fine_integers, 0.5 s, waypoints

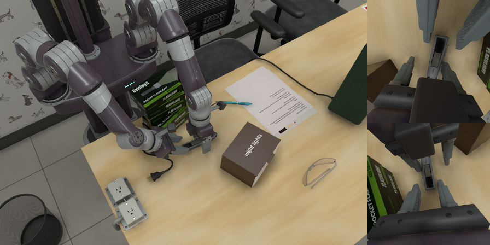R 477 104 41, 9 70 -71, 99 -13 0, 41. L 500 175 30, 10 -1 -99, -99 14 -10, 66. Camera 944 -144 954, -49 28 -83, 53 85 -3
47675,10361,4053,-18903,-16595,-7746,4115,50043,17464,2977,-20162,23118,-1106,6606

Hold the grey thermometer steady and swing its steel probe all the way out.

47873,11207,3336,-18819,-16666,-7693,4115,50038,17471,2972,-20163,23118,-1108,6606
